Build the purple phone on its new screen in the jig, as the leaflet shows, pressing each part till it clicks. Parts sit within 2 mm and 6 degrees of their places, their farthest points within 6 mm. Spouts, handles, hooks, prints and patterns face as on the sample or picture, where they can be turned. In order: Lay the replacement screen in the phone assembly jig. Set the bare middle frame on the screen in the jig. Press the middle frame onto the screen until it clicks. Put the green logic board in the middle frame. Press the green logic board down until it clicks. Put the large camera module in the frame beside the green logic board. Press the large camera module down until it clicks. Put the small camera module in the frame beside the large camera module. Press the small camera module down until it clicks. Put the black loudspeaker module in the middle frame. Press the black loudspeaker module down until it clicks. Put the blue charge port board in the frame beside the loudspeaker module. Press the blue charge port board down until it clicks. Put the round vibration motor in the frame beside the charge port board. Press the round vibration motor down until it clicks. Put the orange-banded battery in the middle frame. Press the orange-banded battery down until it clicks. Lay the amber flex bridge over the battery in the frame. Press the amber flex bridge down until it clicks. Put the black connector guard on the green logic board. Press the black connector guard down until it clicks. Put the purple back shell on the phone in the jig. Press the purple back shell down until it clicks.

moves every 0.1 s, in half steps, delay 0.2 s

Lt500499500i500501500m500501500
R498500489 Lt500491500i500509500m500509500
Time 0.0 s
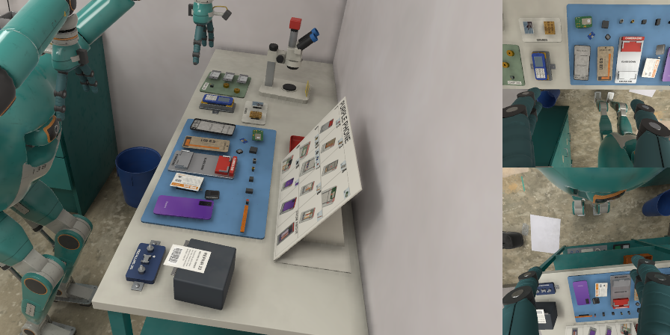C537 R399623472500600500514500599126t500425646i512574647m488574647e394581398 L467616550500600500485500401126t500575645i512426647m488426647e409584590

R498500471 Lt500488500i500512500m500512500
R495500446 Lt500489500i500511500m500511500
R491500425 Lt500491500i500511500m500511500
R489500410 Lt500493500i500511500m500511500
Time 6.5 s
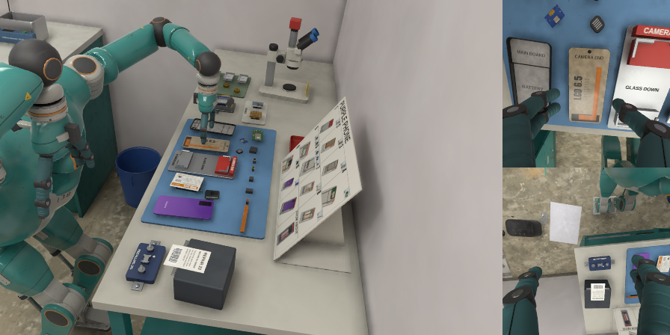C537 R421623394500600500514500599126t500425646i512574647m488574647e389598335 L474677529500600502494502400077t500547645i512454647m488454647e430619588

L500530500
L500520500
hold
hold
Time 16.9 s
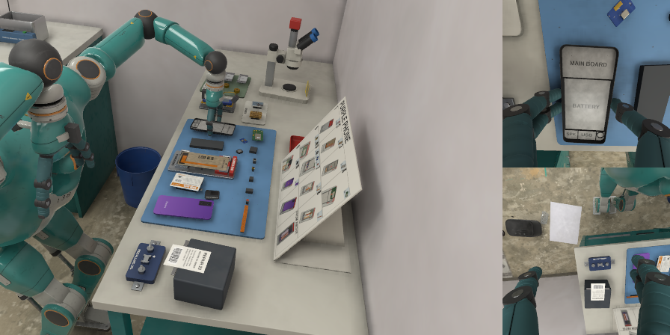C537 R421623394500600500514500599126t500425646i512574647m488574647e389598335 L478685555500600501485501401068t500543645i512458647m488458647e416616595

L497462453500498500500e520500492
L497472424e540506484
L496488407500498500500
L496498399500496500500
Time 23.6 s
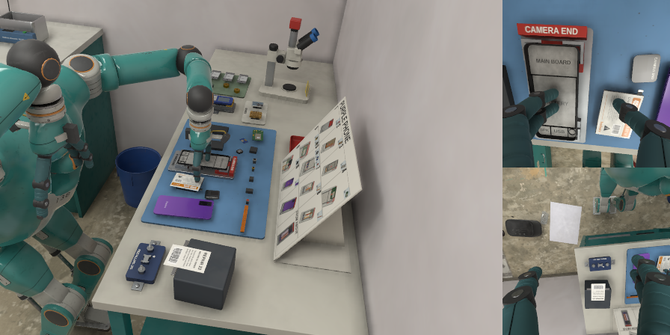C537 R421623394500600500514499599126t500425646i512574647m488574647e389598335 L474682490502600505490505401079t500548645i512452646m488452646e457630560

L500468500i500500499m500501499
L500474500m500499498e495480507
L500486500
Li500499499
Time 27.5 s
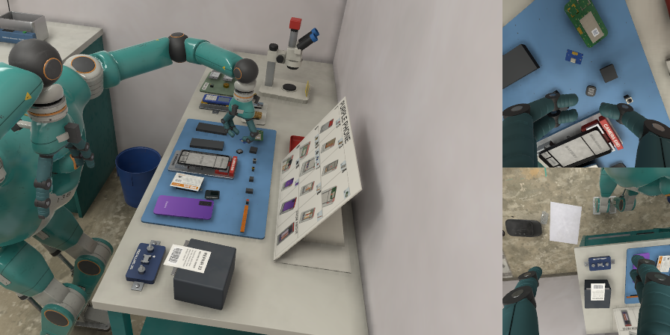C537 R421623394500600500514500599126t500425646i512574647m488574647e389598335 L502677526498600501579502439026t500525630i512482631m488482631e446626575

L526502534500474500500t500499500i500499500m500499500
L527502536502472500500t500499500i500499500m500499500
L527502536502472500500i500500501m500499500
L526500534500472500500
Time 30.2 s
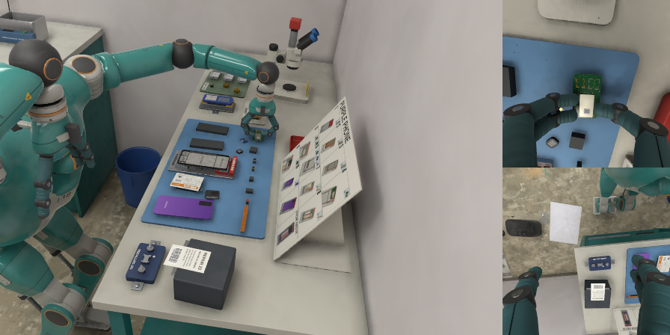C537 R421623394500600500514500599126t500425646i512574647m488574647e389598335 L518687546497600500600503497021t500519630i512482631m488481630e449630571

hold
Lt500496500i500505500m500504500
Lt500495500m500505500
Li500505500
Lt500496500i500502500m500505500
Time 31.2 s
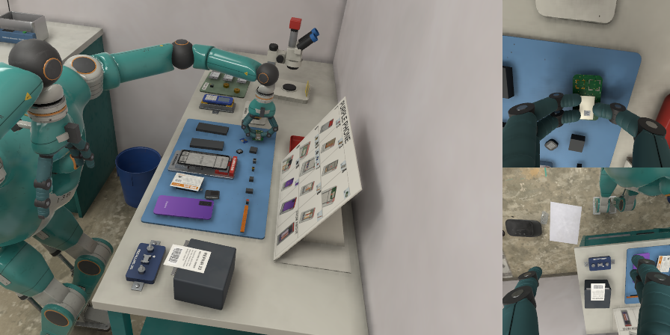C537 R421623394500600500514500599126t500425646i512574647m488574647e389598335 L518688546497600500600503497014t500517629i512486631m488486631e449630572

Lm500503499
hold
Li500504499
L500498500
L500492500
L500478500500502498500
L497462495
L482456470500502498500
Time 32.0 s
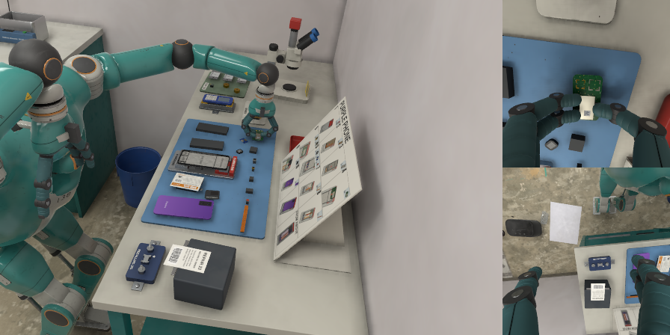C537 R421623394500600500514500599126t500425646i512574647m488574647e389598335 L518687546497600500600503497014t500517629i512486631m488486631e449630572

L467460442
L454476423498504498500
L446492412498504498500
L443500407498502498500
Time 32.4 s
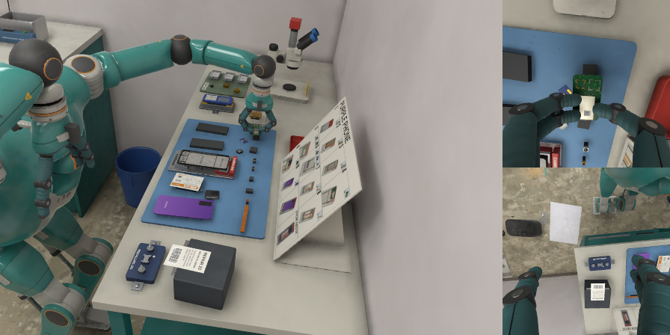C537 R421623394500600500514500599126t500425646i512574647m488574647e389598335 L514679540499600500600501495014t500517629i512486631m488486631e448626573

L444502405498502498500
L444500405498504498500
L445500409498504498500e516498479
L446504414498504498500e520500473
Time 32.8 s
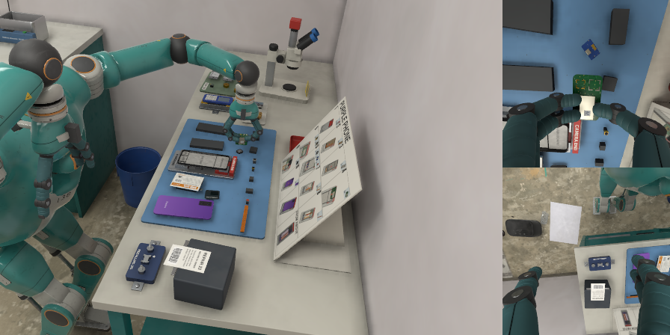C537 R421623394500600500514500599126t500425646i512574647m488574647e389598335 L502678520501600500600498493014t500517629i512486631m488486631e448626573

L452510423e520504473
L469522449498502500500
L488528479
L497520495
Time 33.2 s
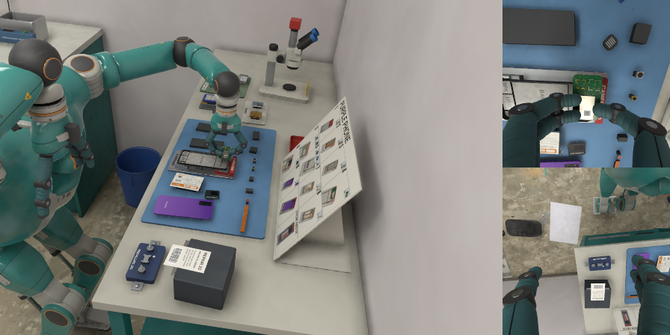C537 R421623394500600500514500599126t500425646i512574647m488574647e389598335 L490679501504600499599496490014t500517629i512486631m488486631e452626567

hold
hold
hold
hold
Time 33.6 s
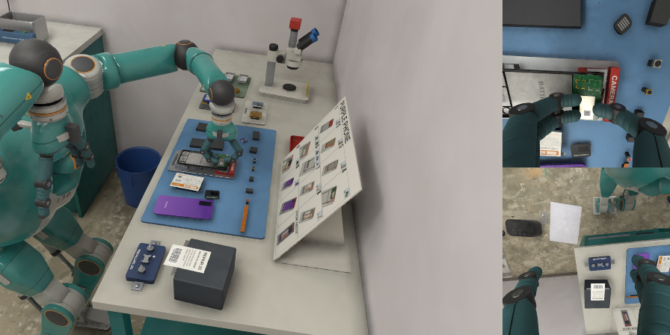C537 R421623394500600500514500599126t500425646i512574647m488574647e389598335 L489683498504600499599496490014t500517629i512486631m488486631e453628566

L500502500500500498500
L500506498
L500506498502500498500t500496499m500504498
L500506498
L500506500
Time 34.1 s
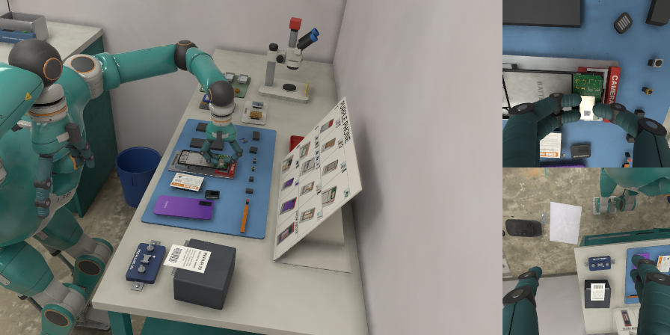C537 R421623394500600500514500599126t500425646i512574647m488574647e389598335 L489683498505600499599495490014t500517629i512486631m488486631e453628566

hold
L500504500
hold
hold
hold
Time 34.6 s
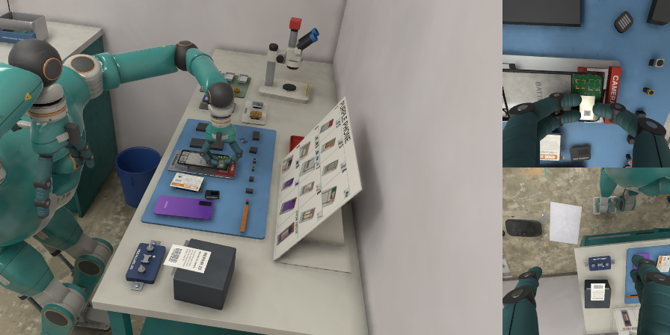C537 R421623394500600500514500599126t500425646i512574647m488574647e389598335 L489684498505600500599495490014t500517630i512486631m488486631e453629566

hold
Lt500498499i500502499m500502499
Lt500499500i500501500m500501500
Lt500502500i500498500m500498500
Lt500503500i500497500m500497500
Lt500504500i500496500m500496500
hold
Lt500504501
Lt500504502i500498501
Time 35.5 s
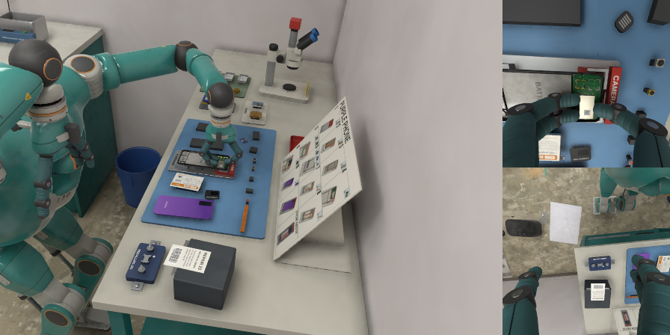C537 R421623394500600500514500599126t500425646i512574647m488574647e389598335 L489684498505600500599495490017t500518629i512484631m488484631e453629566

Lt500504502
Lt500504503i500498501
Lt500505503
hold
Li500498500
L504498501496500501500t500505502
L504488501489500504500
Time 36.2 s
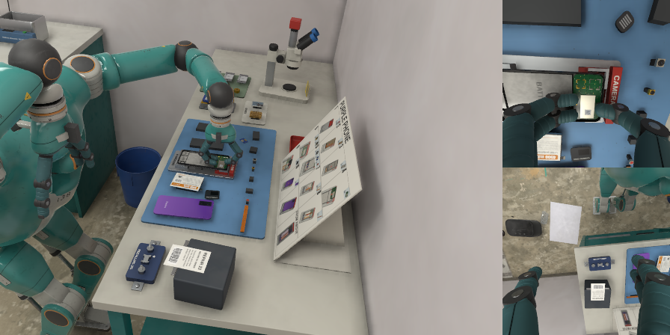C537 R421623394500600500514500599126t500425646i512574647m488574647e389598335 L489684498505600500599495490021t500520629i512482631m488482631e453629566

L509486498482500507500t500504502i500501500
L514490493476500507500t500498500i500500499
L514498491476500507500t500496499
L512506492483500505500
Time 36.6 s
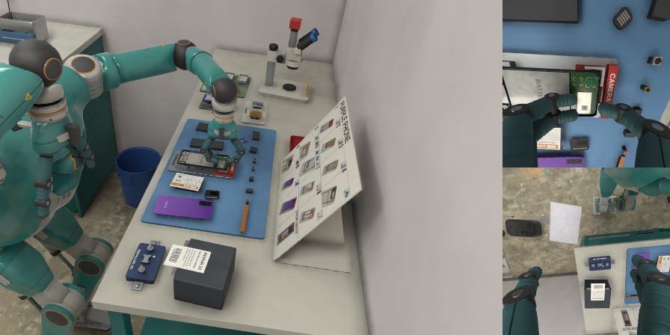C537 R421623394500600500514500599126t500425646i512574647m488574647e389598335 L490682497502599490599497490027t500525631i512481631m488482631e452628568

L507510495491500502500t500497499i500501500
L502514498498502502500t500498499i500501500
L500516500
L500518502
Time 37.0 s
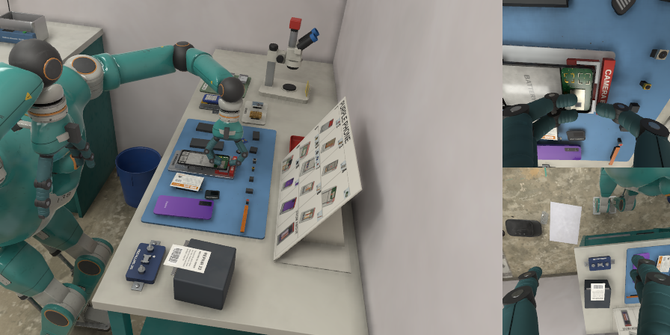C537 R421623394500600500514500599126t500425646i512574647m488574647e389598335 L492683496498598479599499490022t500521630i512481630m488482631e451631570

L502522502i500499502
L502528502
L502532502i500498505
L504536503i500498507
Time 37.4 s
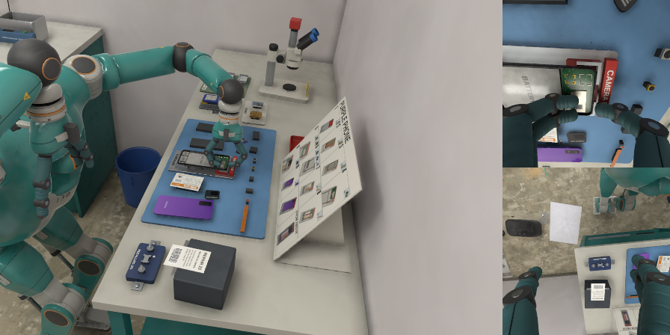C537 R421623394500600500514500599126t500425646i512574647m488574647e389598335 L492684496498598479599500489021t500520629i512483627m488482631e451631570

L504538503i500497508m500499501
Li500497509
Li500496510m500499501
Lt500501501
L504530503i500495511
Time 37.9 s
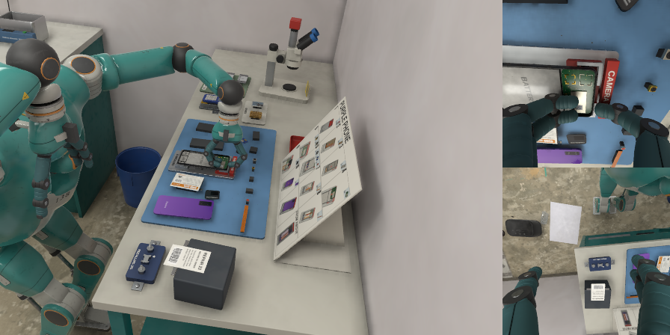C537 R420623394500600500514500599126t500425646i512574647m488574647e389598335 L491685496498598480599500490020t500519629i512483626m488482630e451632569

L504514503i500495512m500498501
L504498501t500501501i500494512
L502482500i500494511m500499500
L500474500t500499500i500494508m500501500
L498472500t500499500i500496504m500501500
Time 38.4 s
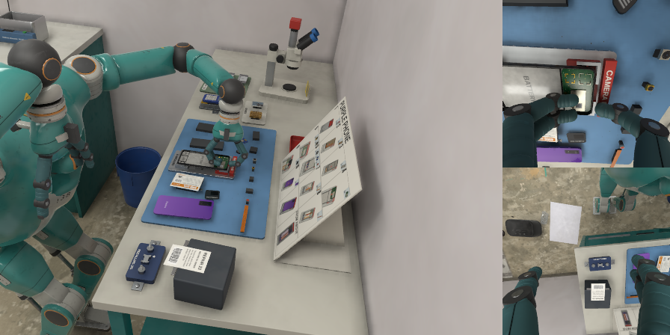C537 R421623394500600500514500599126t500425646i512574647m488574647e389598335 L492683496498598480599500490022t500520630i512482631m488481631e451631569

L500480500i500502495
L500492500i500504492
hold
Li500502496
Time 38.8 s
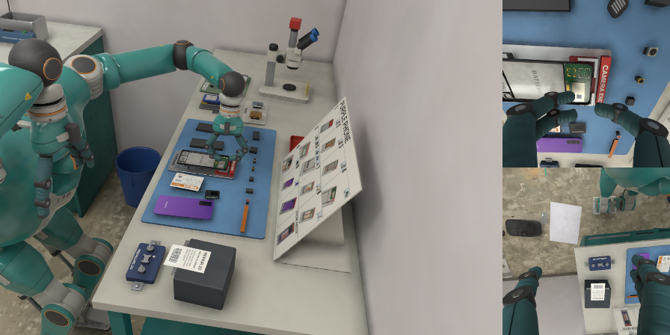C537 R421623394500600500514500599126t500425646i512574647m488574647e389598335 L492678496498598480599500489023t500519630i512477638m488481631e451629569

L500500500
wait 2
L509500506502510500500t500500499i500501499
L518500512502522498500t500498499i500503499m500502499
L522500515503530496500t500500499i500501500m500501500
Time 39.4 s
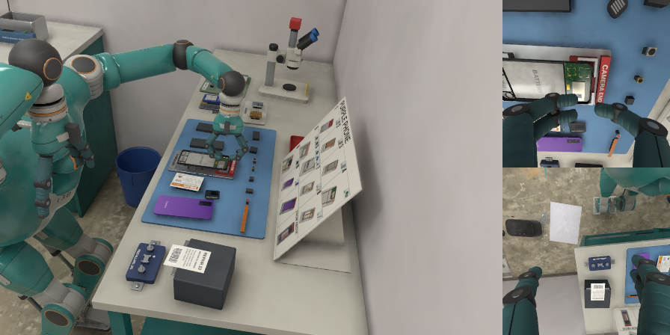C537 R421623394500600500514500599126t500425646i512574647m488574647e389598335 L492678496498598479599500489021t500519630i512481631m488481631e451629569

L522500515505534497500t500498499i500502499m500502499
L520498514505536497500t500497499i500503499m500503499
L520498514505538495500t500500501i500501500m500501500e506490489
L522500515505536495500t500499500i500501500m500501500e506492489
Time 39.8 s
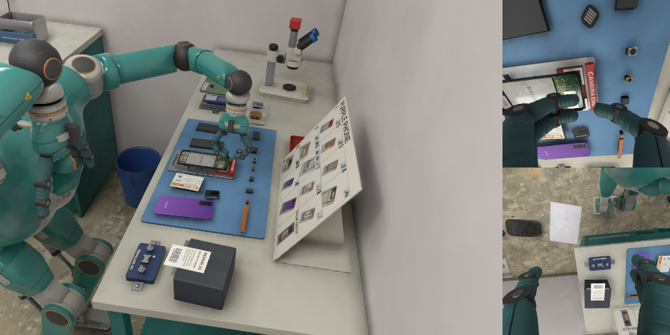C537 R421623394500600500514500599126t500425646i512574647m488574647e389598335 L496678499496598483595499469019t500518629i512483630m488483630e452630567

L522500515505536497500t500500501i500500501m500501501
L520502514505536497500t500499500i500501500m500501500
L520498514505536497500t500497499i500503499m500503499
L520500514505536497500t500499500i500501500m500501500
